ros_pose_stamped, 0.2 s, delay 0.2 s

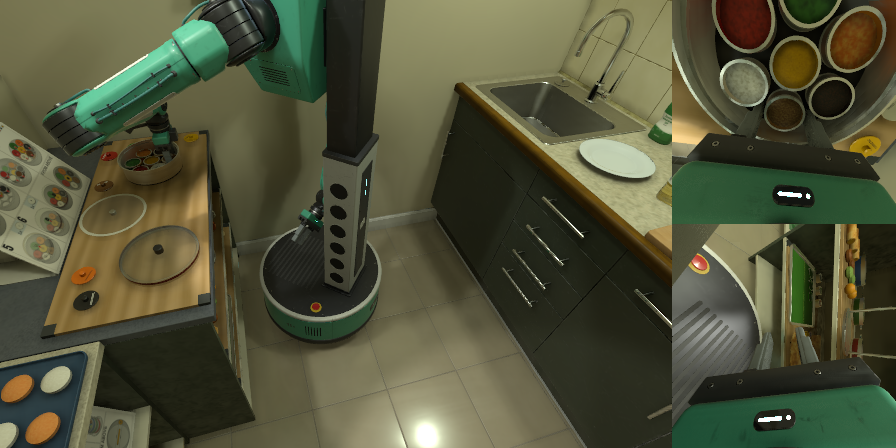R 52 96 519, 22 81 -55, 29 48 83, 34. L 473 222 862, 0 0 -100, 65 -76 0, 59. Base. Camera -506 918 1613, 30 -64 -71, -90 -44 2
right_pose: {position: {x: 0.0520, y: 0.0962, z: 0.5193}, orientation: {x: 0.181, y: 0.861, z: 0.475, w: 0.026}}
right_gripper: {position: 0.0344}
left_pose: {position: {x: 0.4734, y: 0.2216, z: 0.8619}, orientation: {x: -0.938, y: -0.346, z: -0.002, w: 0.000}}
left_gripper: {position: 0.0589}
base: {forward: 0.0000, left: 0.0000, turn_left: 0.000}

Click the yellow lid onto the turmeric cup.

right_pose: {position: {x: 0.0515, y: 0.0961, z: 0.5194}, orientation: {x: 0.181, y: 0.861, z: 0.475, w: 0.026}}
left_pose: {position: {x: 0.4725, y: 0.2215, z: 0.8778}, orientation: {x: -0.938, y: -0.347, z: -0.003, w: 0.000}}
